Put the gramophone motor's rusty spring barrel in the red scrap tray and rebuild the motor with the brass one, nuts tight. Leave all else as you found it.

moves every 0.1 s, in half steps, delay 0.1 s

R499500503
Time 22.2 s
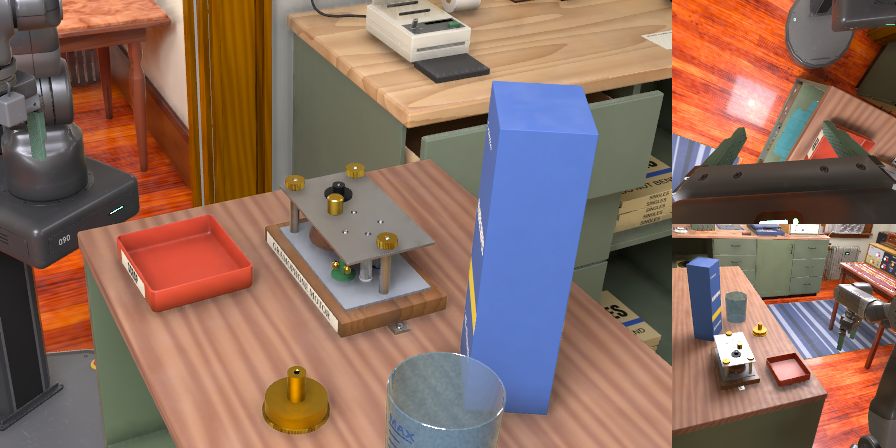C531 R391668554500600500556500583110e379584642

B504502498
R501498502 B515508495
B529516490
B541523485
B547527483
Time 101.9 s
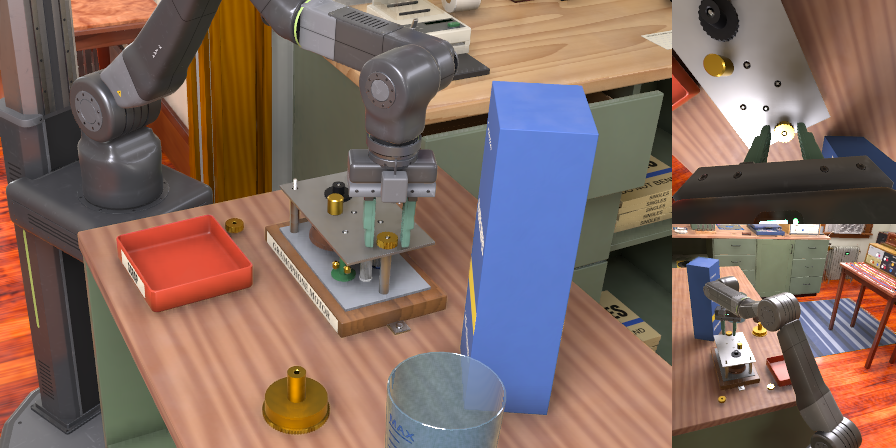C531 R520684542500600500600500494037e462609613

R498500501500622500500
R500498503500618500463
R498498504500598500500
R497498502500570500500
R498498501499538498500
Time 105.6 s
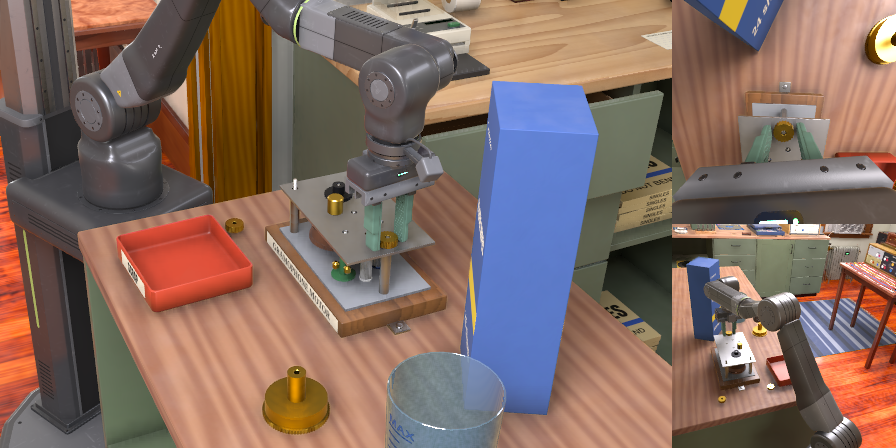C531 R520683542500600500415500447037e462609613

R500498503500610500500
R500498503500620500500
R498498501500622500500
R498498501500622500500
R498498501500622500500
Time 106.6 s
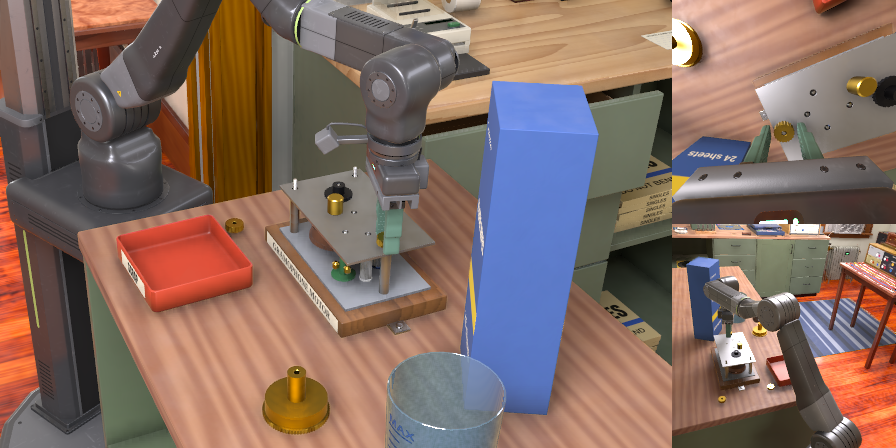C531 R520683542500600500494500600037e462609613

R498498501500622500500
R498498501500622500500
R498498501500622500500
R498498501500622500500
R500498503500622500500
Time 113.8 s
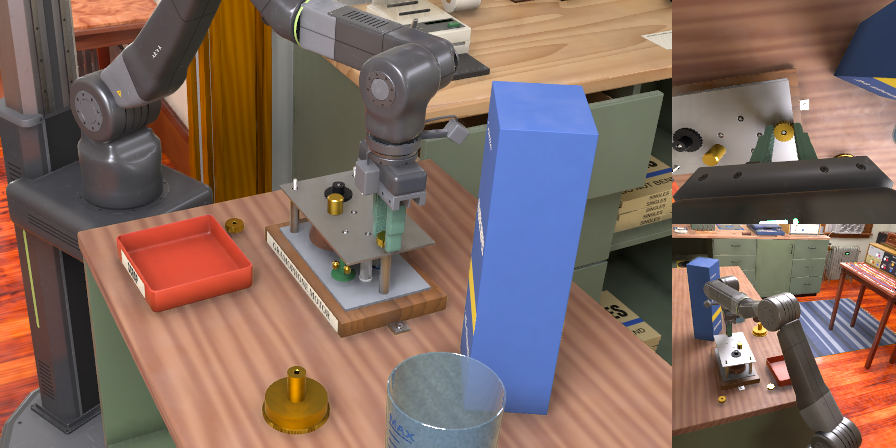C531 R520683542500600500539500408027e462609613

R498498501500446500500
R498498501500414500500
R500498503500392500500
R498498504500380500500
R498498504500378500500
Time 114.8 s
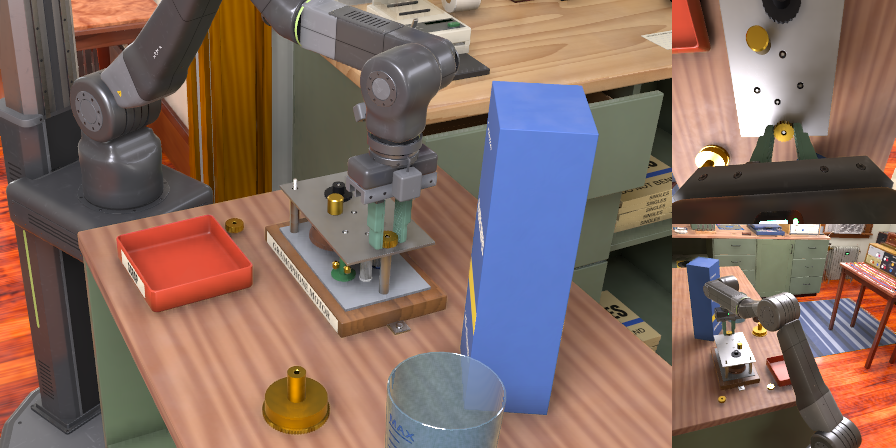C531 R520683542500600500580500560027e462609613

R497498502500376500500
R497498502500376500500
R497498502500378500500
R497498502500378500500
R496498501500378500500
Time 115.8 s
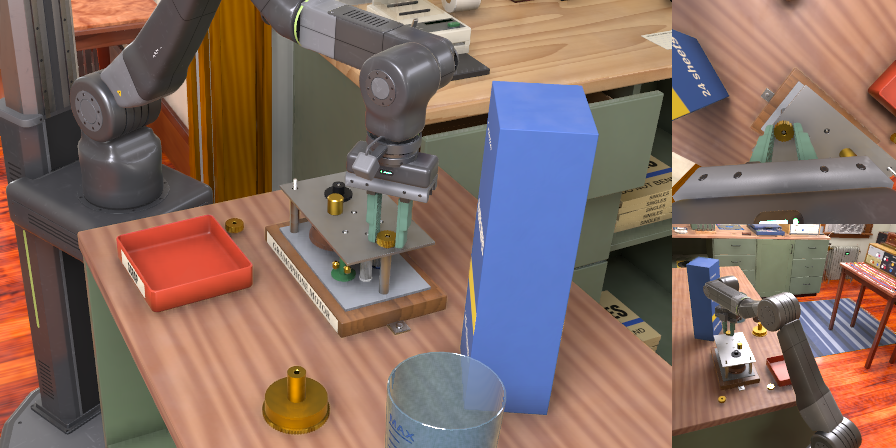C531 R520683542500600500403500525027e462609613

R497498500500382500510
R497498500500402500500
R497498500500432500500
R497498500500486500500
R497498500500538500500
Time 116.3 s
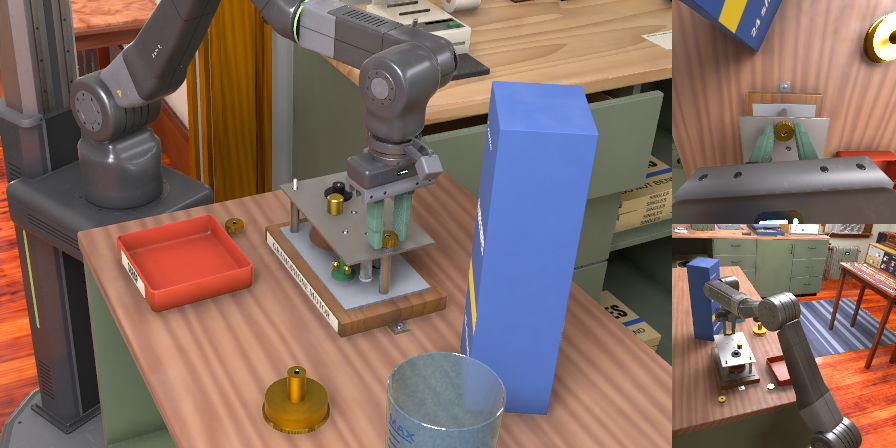C531 R520683542500600500417500445037e462609613

R498498501500582500500
R500498503500610500500
R500498503500620500500
R500498503500622500500
R498500501500622500500
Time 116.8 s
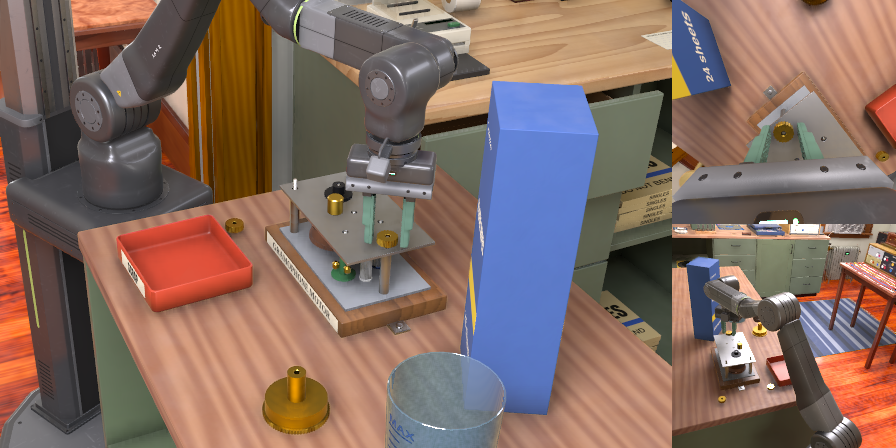C531 R520683542500600500404500527037e462609613

R498500501500622500500
R497498502500622500500
R497498502500622500500
R498498501500622500500
R500498503500624500500
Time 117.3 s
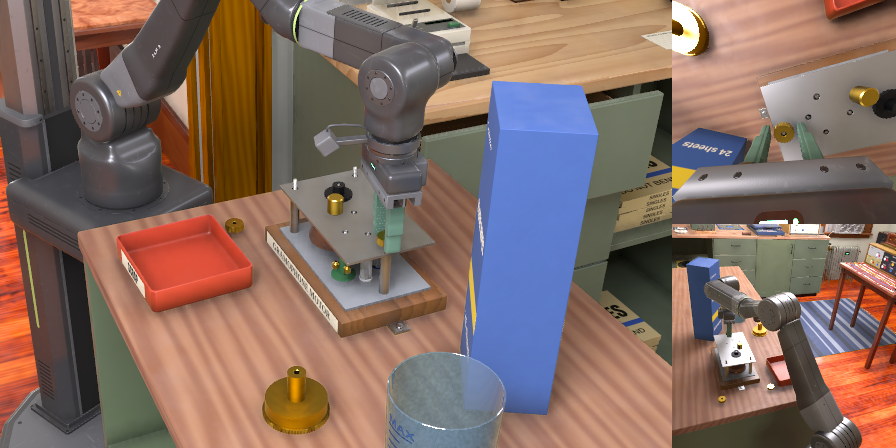C531 R520683542500600500494500600037e462609613

R500498503500624500500
R498498501500622500500
R498498501502622499500
R498498501502622499500
R498498501500622500500
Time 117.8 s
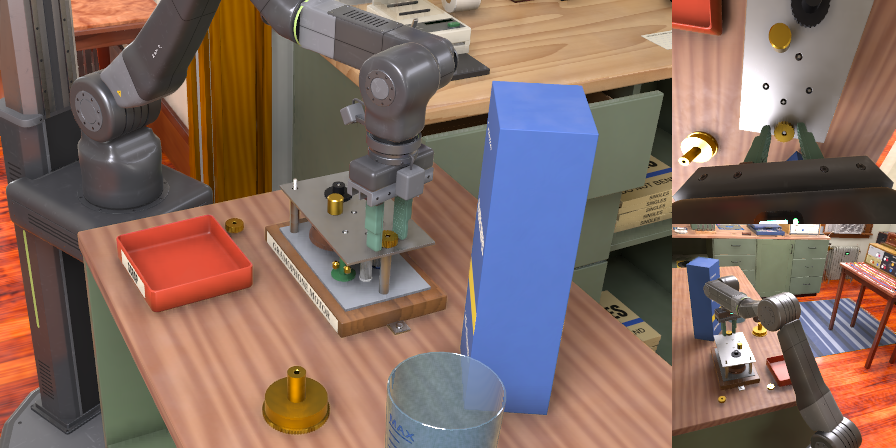C531 R520683542500600500582500558037e462609613

R498500501500622500500
R500500503500622500500
R497498502500622500500
R498498501500622500500
R498498501500618500463
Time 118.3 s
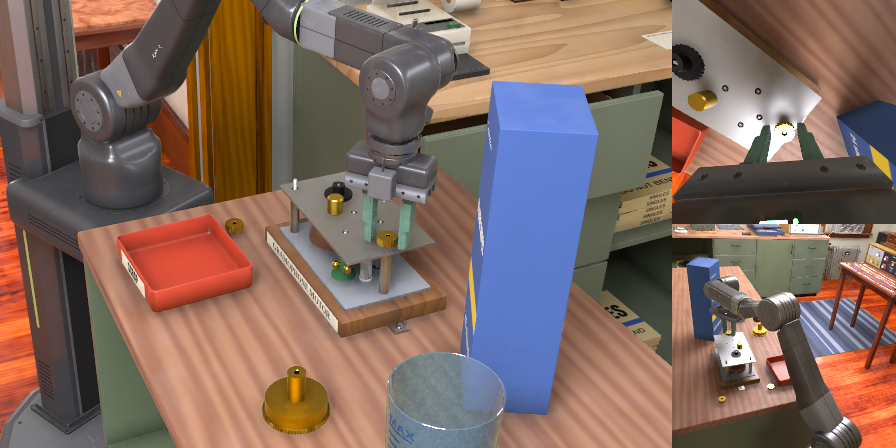C531 R520683542500600500587500451037e462609613

R498498501500598500500
R500498503500570500500
R500498503500538500500
hold
R498498501500502500500
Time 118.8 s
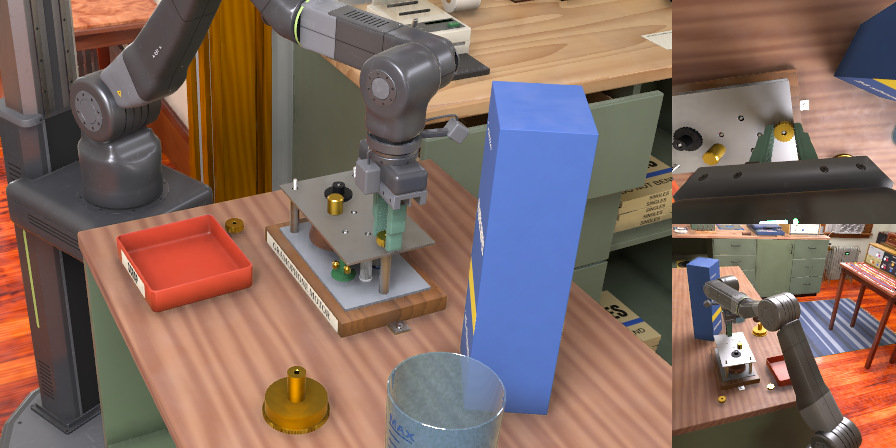C531 R520683542500600500539500408028e462609613

hold
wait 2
R498498501500474500500
R498498501499446498500
R497498502499416498500
R497498502500392500500
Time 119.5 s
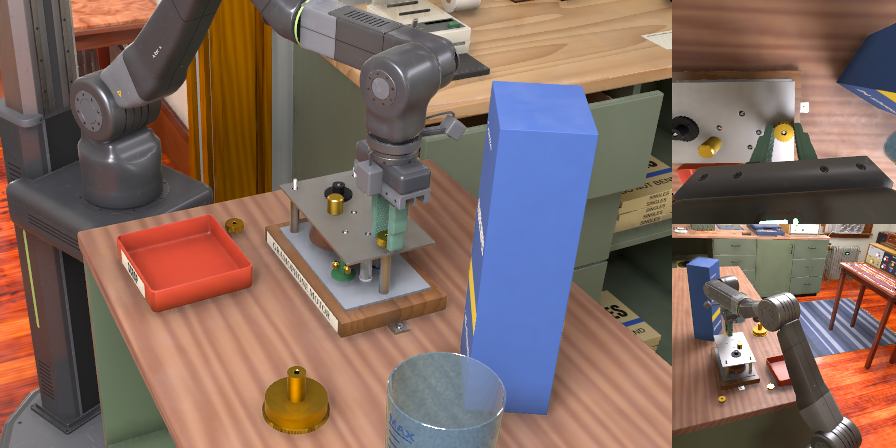C531 R520683542500600500556500417027e462609613

R497498502500380500500
R497498502500378500500
R497498502500378500500
R497496502500378500500
R498496501500378500500
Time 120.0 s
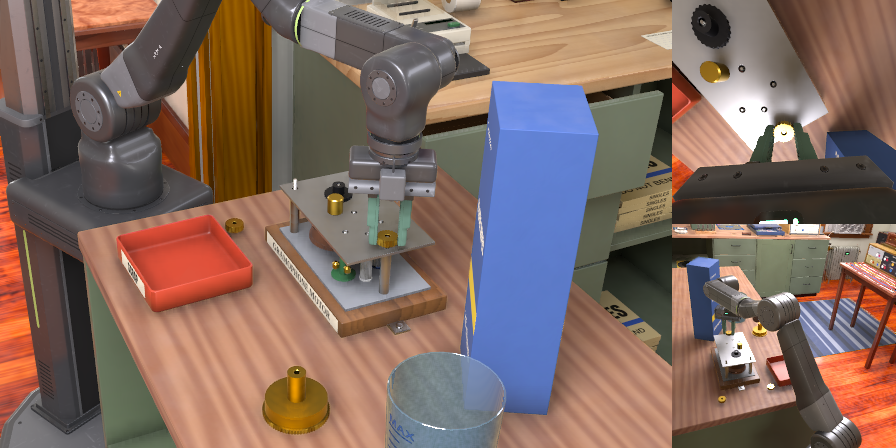C531 R520683542500600500600500508027e462609613

R498498501500378500500
R497498502500378500500
R497498502500378500500
R497496502500376500500
R497496502500376500500
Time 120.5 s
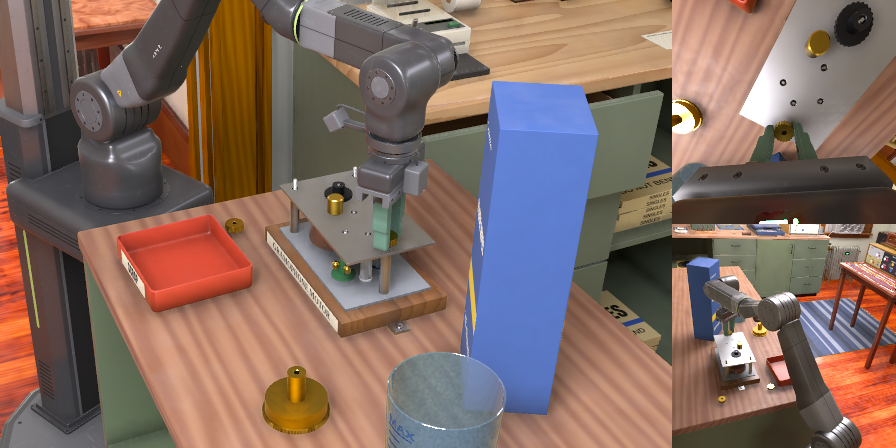C531 R520683542500600500536500593027e462609613

R497496502500378500500
R497498502500378500500
R498498501500378500500
R498498501498378501500
R498498501498378501500
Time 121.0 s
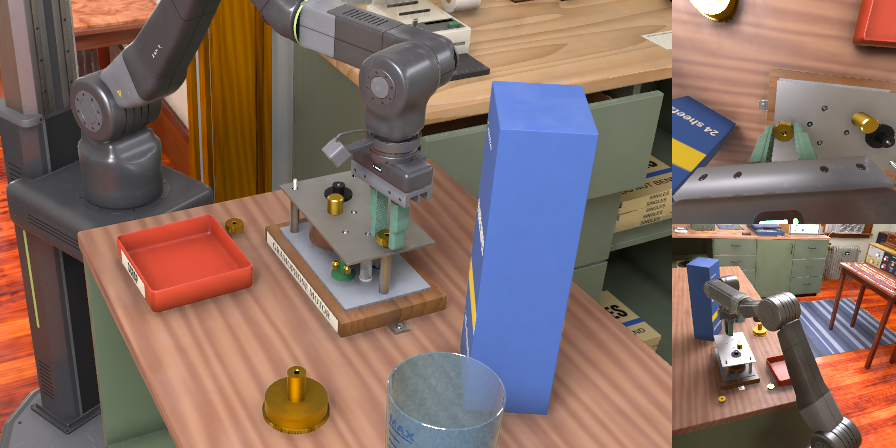C531 R520682542500600501431500573027e462609613

R497498502500378500500
R498496501502378499500
R498496501500382500500
R498498501499402498500
R497498502499430498500
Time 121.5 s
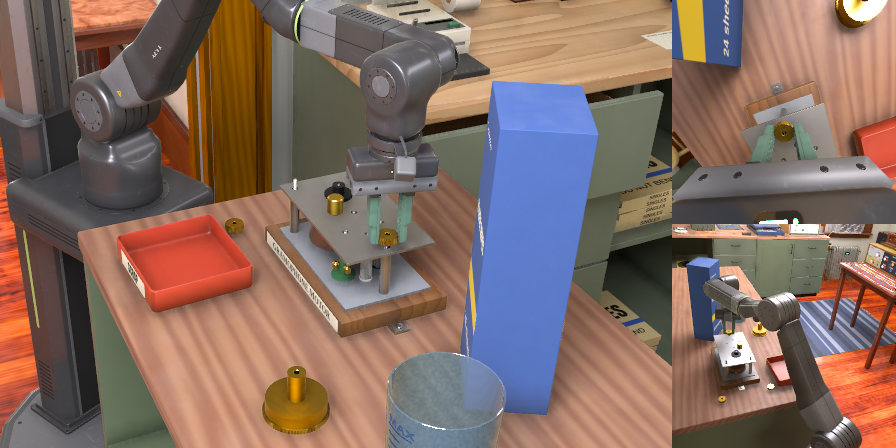C531 R520682542500600500404500471027e462609613

R498498501500462500500
R498498501500486500500
R498498501
hold
R498496501
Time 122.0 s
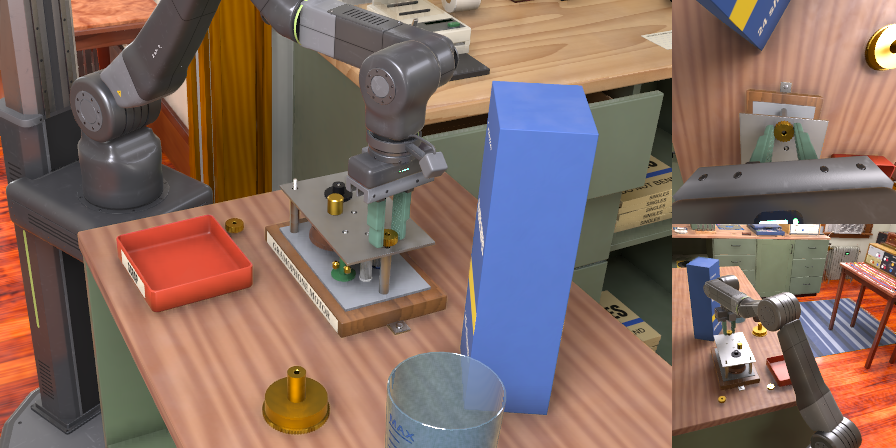C531 R520682542500600500420500441027e462609613

R498484501
R494474499500504500500
R482474493500512500500
R469482485500520500500
R451490477500534500500
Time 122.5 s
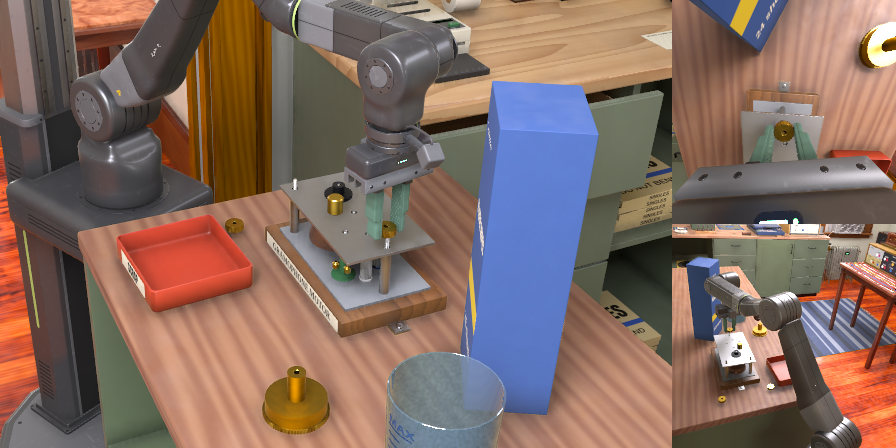C531 R519678541500600500417500444027e461608613

R434496467500546500500
R418498458500560500500
R409498453500572500500
R406500452501578502500
R409502453500580503500
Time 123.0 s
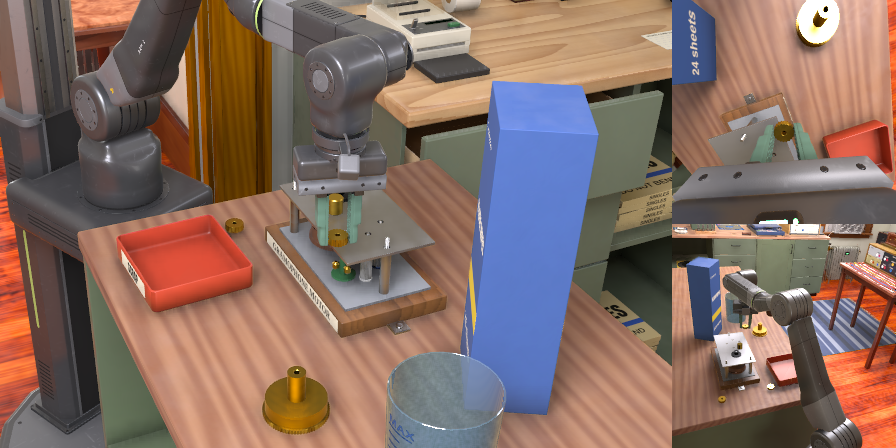C531 R501677532501600500401501488027e452605610

R415512455498580501500
R425526461498580501500
R434554467500578500500
R443578472500574500500
R454592477500564500500
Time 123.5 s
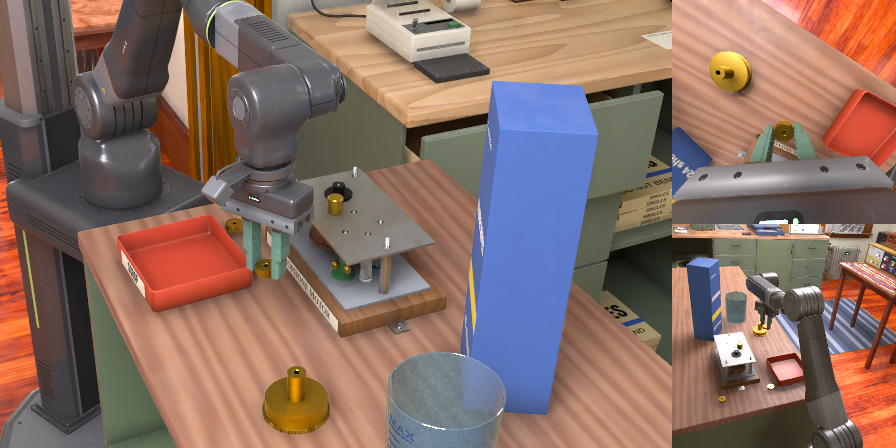C531 R480684520500600500418500557027e444605603

R463592483498550501500
R475582489498534501500
R484564495500522500500
R492542499500512500500
R497526502500504500510
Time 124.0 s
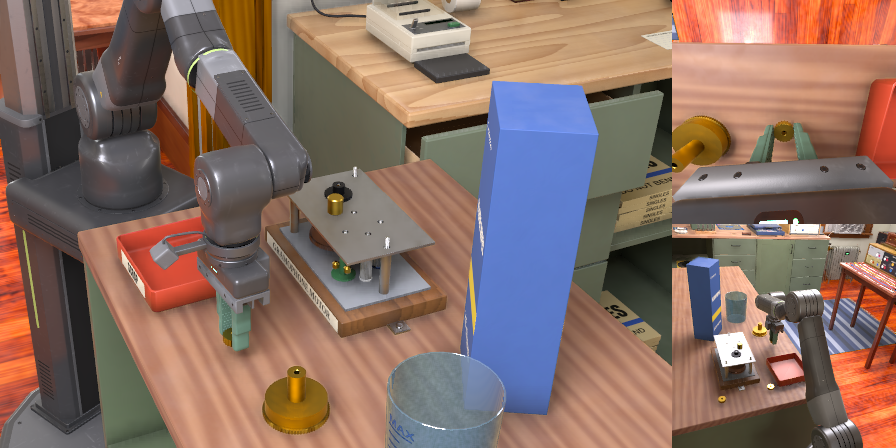C531 R471706515500600500449500586027e443611596

hold
hold
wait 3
R500498503
R500496503
R500482503
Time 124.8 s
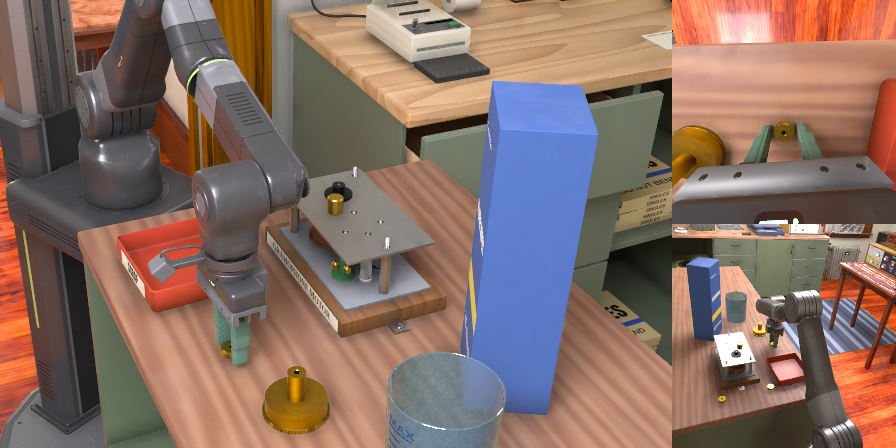C531 R470710515500600501450500587037e444612594

R502462506500500500492
R507432517
R516406533
R527392554
R537392572
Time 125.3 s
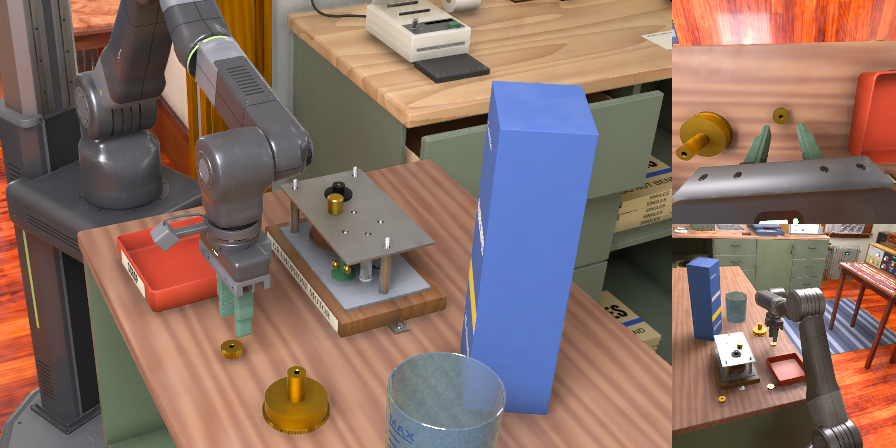C531 R472697518500600500450500587029e442607600

R546408587
R552430598
R554460602500500500500
R554484602
R553496600
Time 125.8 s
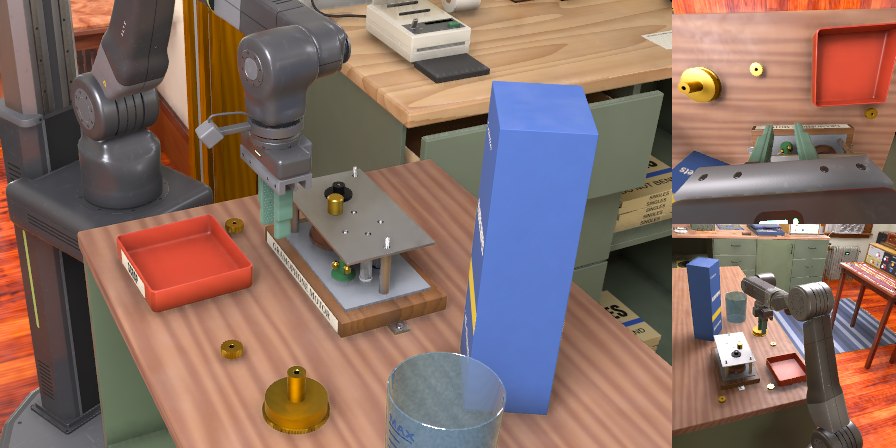C531 R484676541500600500450500587029e441595619

R551498597
R546498590
R542500581
R535500568
R528498556
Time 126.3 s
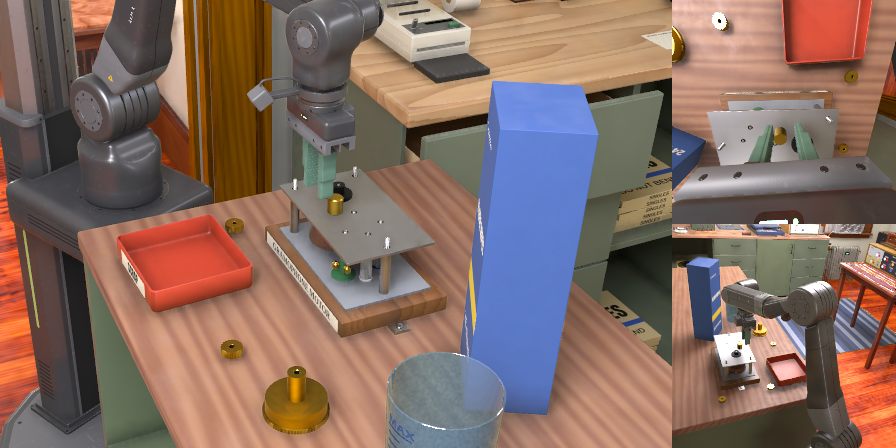C531 R498676565500600500450500587029e440590633

R522498543
R515500534
R508506521
R504510512
R501508504
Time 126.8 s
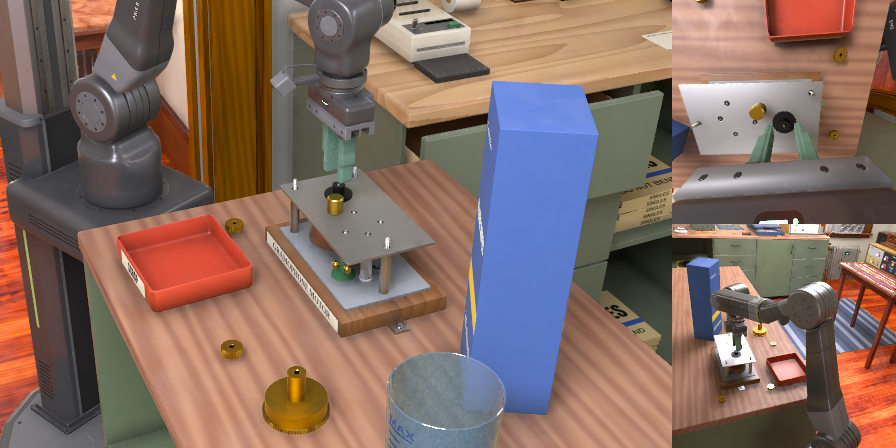C531 R504676576500600500450500587029e441589637

hold
hold
hold
hold
R498510501
R498520501
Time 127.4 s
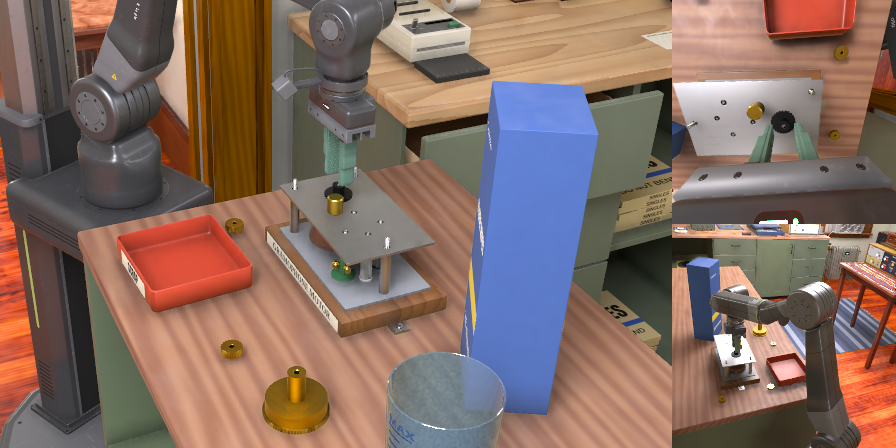C531 R504678576500600500450500587029e441589637

R498524501
R498522501
hold
R498502501
hold
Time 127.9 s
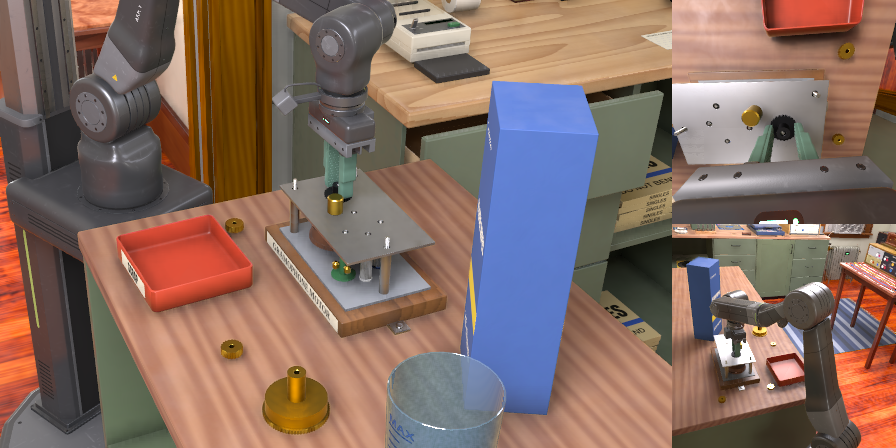C531 R504683576500600500450500587029e443590636

R498498501500500500471
hold
hold
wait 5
R497484502
R497468502
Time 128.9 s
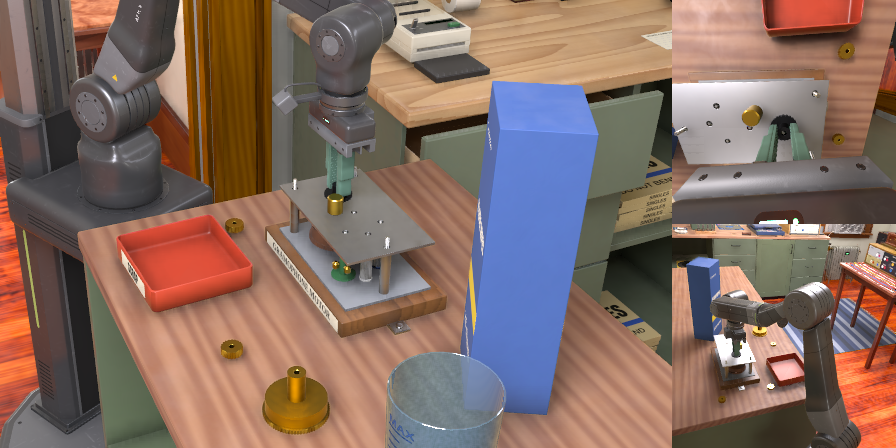C531 R504683576500600500450500587017e443590636

R494456499
R491456494
R480468483
R468486469
R451498454
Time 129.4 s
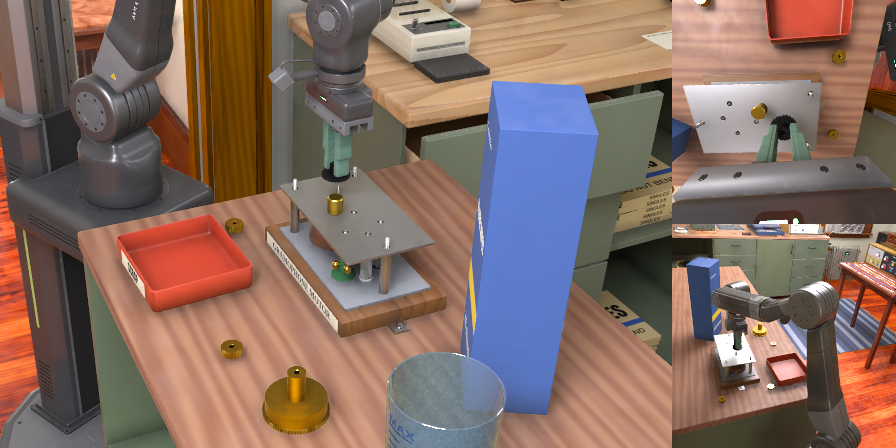C531 R502674574500600500450500587017e440589637

R438500439
R428498429
R425498424
R423498425
R424502427
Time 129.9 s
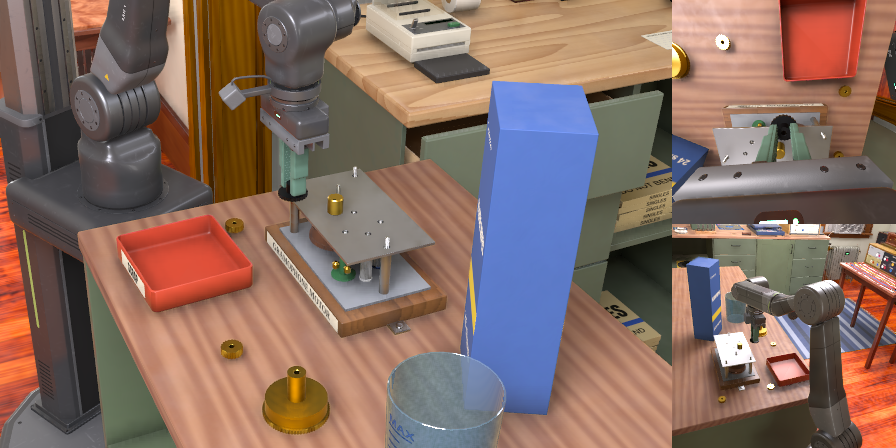C531 R486674557500600501450499587017e436589631

R428516431
R436536436
R443564442
R450588452
R460598462
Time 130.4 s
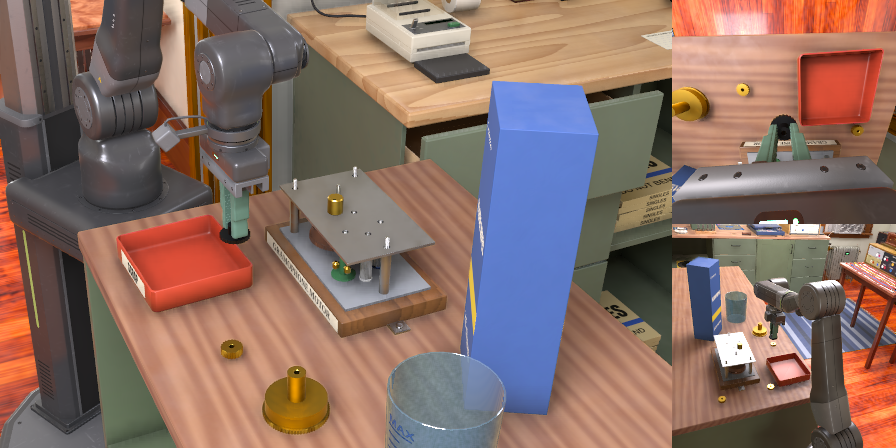C531 R468682539500600501450499587017e434593619

R467596472
R477584482
R485568489
R494546495
R497528500497502500512
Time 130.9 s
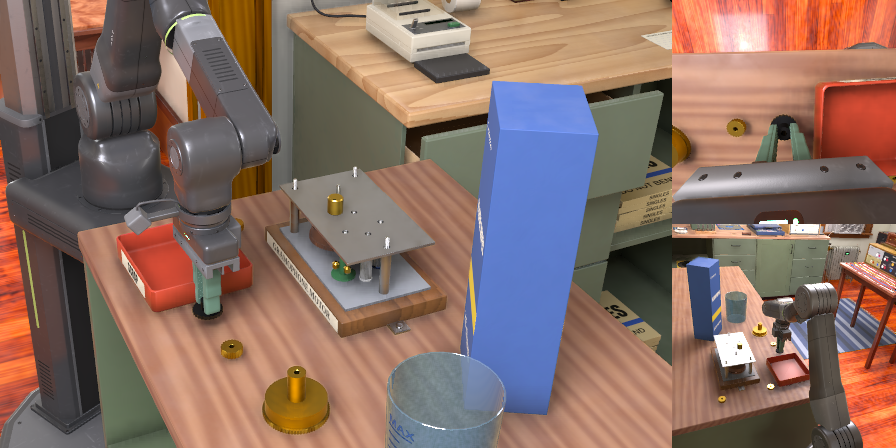C531 R460705531500600501450499587017e436600607

R500510503
R501500504500500500500
hold
hold
R500498503
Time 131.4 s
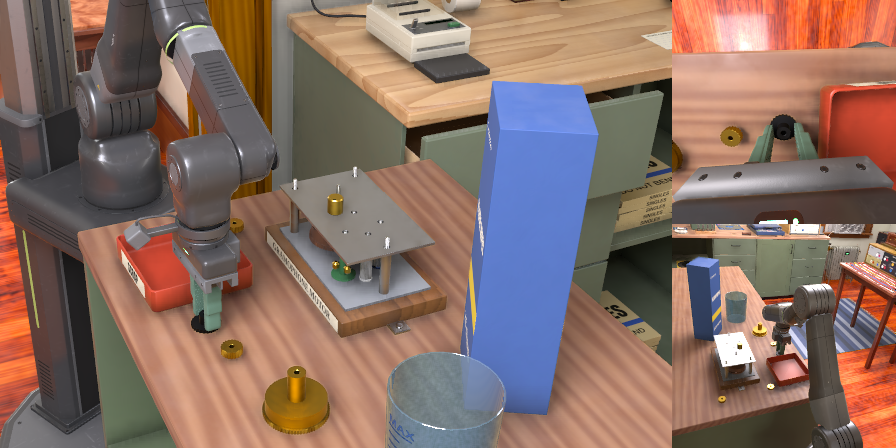C531 R460709531500600500451500587029e437601606

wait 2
R500482503
R501462504500500500505
R510434510
R523412521
R543398535
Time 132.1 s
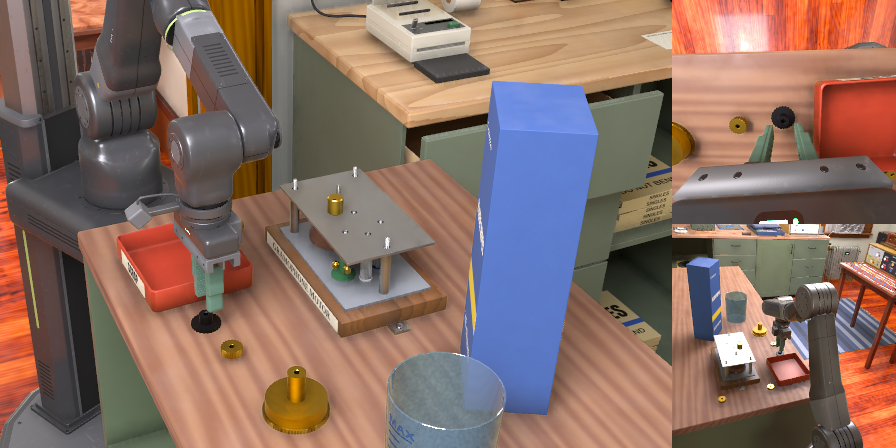C531 R462700532500600500451500587029e436598609

R558396549
R572404559
R580420565
R584450568
R581478567
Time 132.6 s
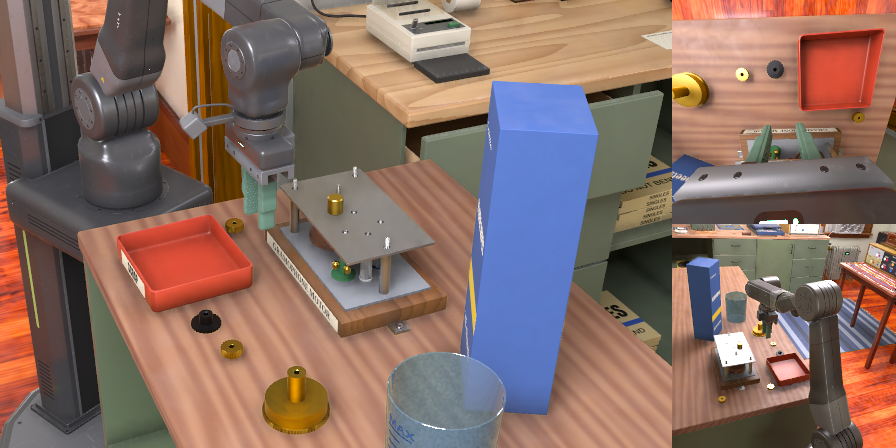C531 R480676546500600500451500587034e436592623

R574492560
R564496554
R553498546
R544500537
R534500530
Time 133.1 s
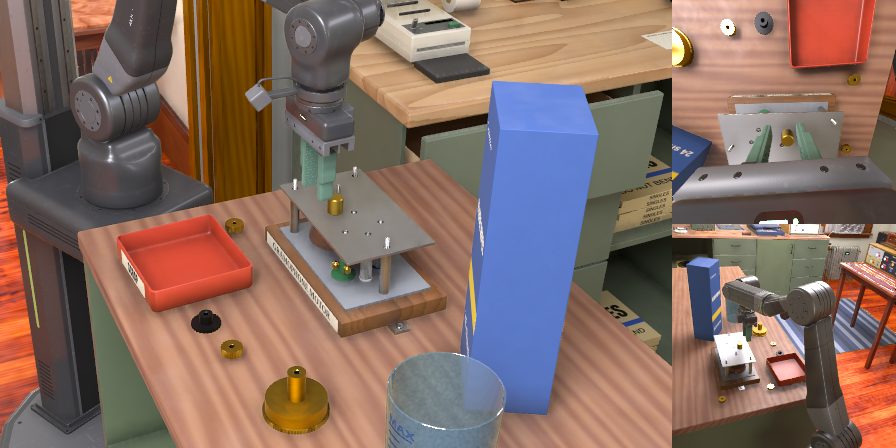C531 R497674560500600500451500587034e441591630

R525500524
R515506514
R508510507
R501508504
hold
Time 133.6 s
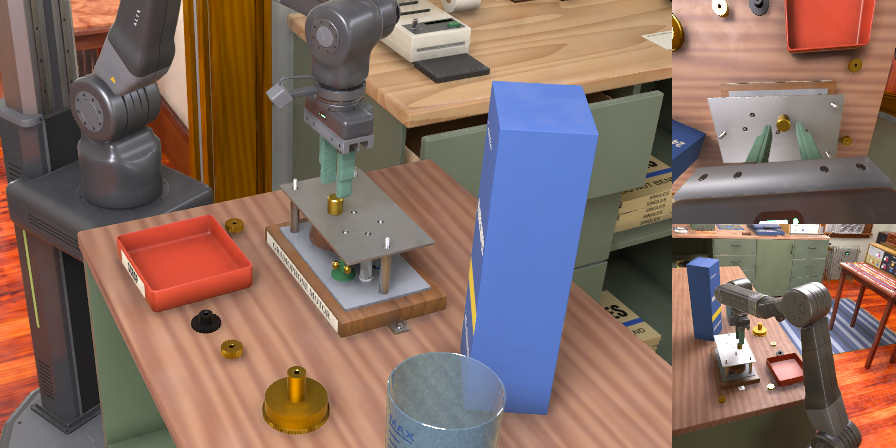C531 R503676564500600500451500587034e444592631

hold
hold
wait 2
R498508501
R500516500
R499526498
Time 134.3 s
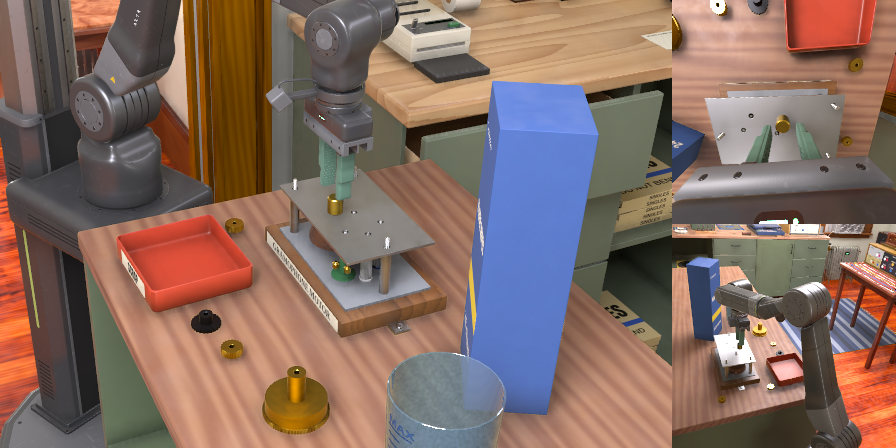C531 R503677564500600500451500587034e444592631

R497532500
R497528502
R498518501
hold
R498502501
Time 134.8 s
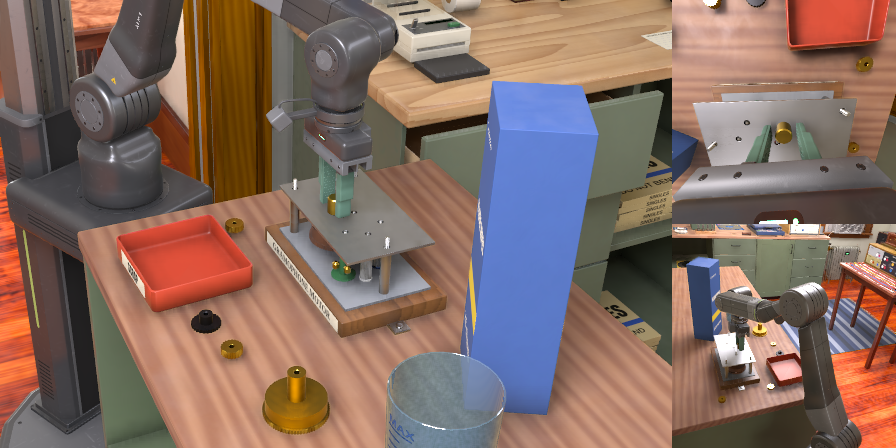C531 R503684564500600500451500587034e445593630

R497498502500500500466
hold
R498498501
hold
hold
hold
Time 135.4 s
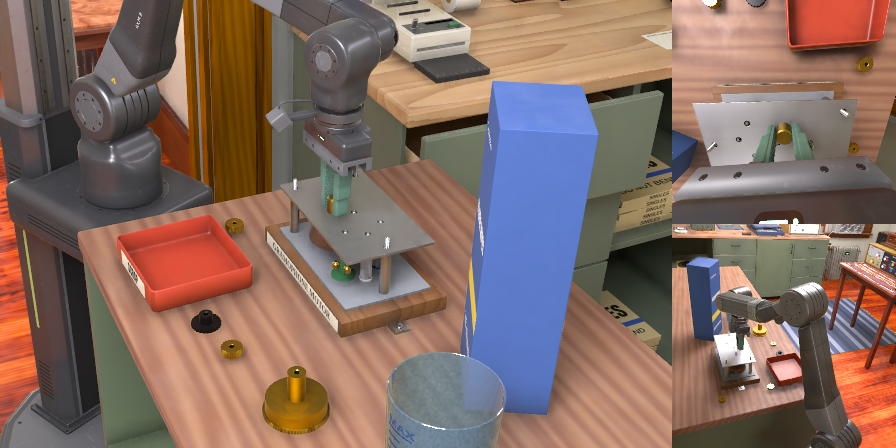C531 R503684564500600500451500587021e446593629

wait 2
R500482503
R500462503
R504440505
R509430509
R524448520
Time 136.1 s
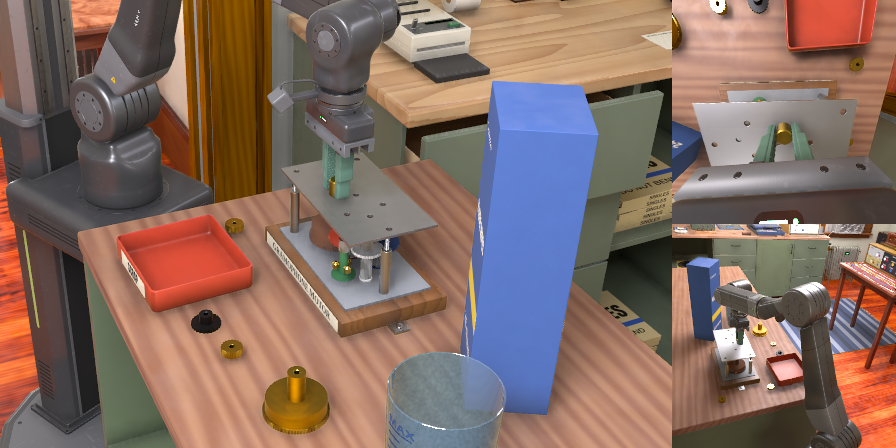C531 R503675564500600500451500587021e444592631

R542474534
R564492550
R579500561
R583518566
R582540564
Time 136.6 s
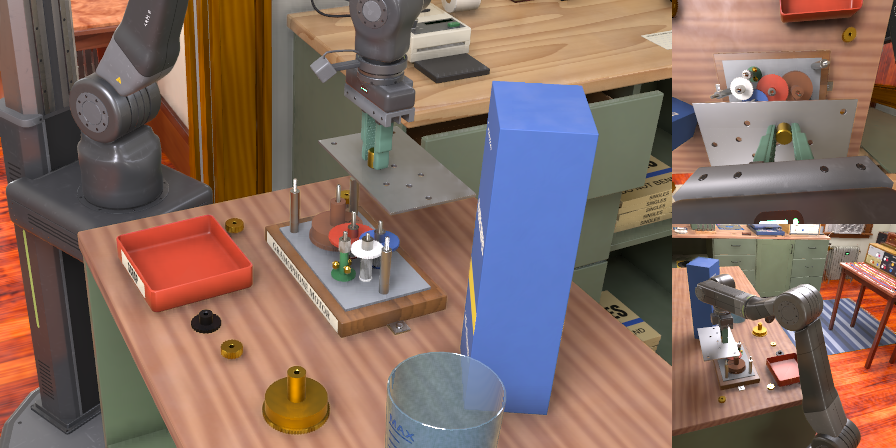C531 R519671576499600500451500587021e449593634

R573570556
R563594548
R549606541
R539606533
R526594523499500498500
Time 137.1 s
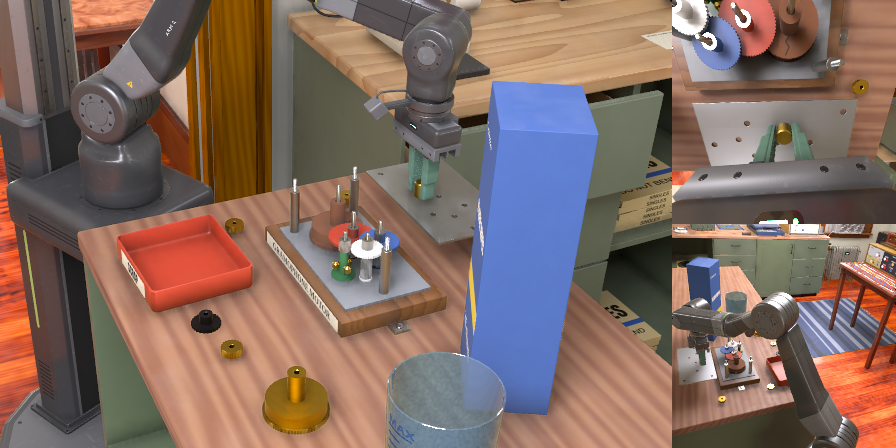C531 R536693589499600500451499587021e463600636

R518578514
R508552507
R500532503502500499512
R498512501
R497502500
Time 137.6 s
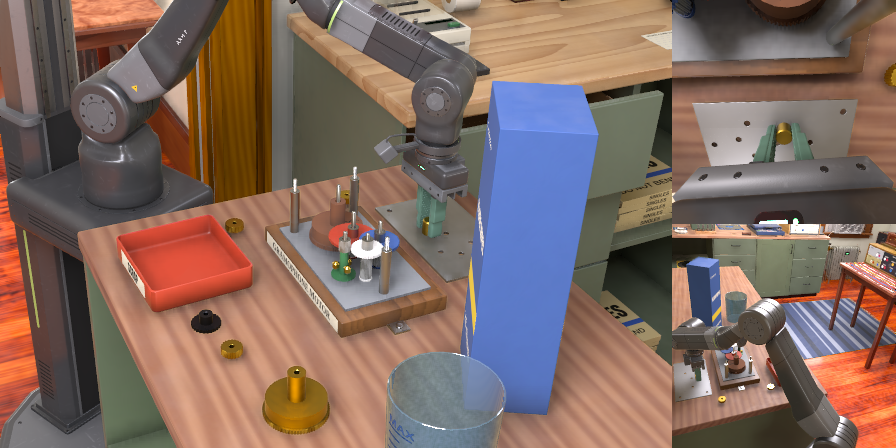C531 R540709592500600500451500587021e471606636

hold
hold
hold
hold
hold
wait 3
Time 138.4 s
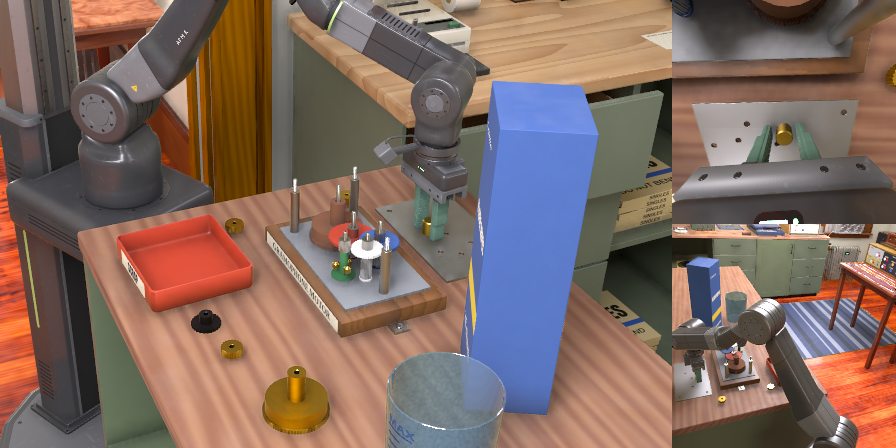C531 R540709592500600500451500587033e471606635

R497498500
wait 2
R497482500
R497462500
R495432496
R492412489500500500491
R481402474
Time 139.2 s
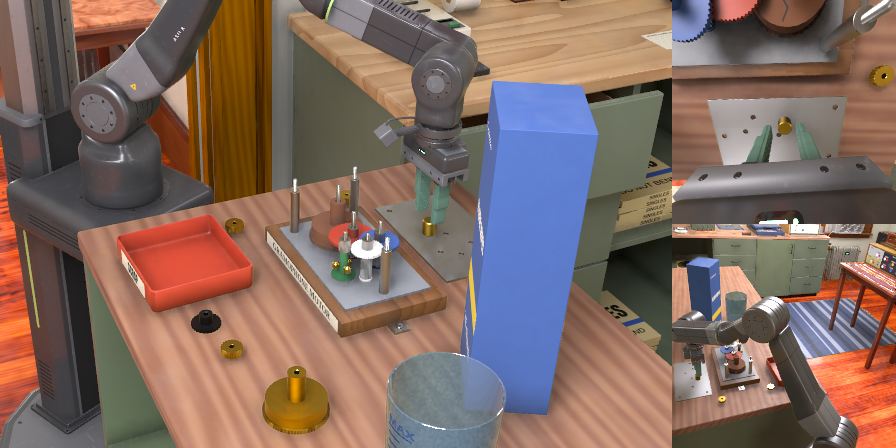C531 R540699591500600500451500587033e468604636

R470410455500502500500
R457438435500504500500
R449466421500504500500
R444486412498504501500
R442494411498504501500
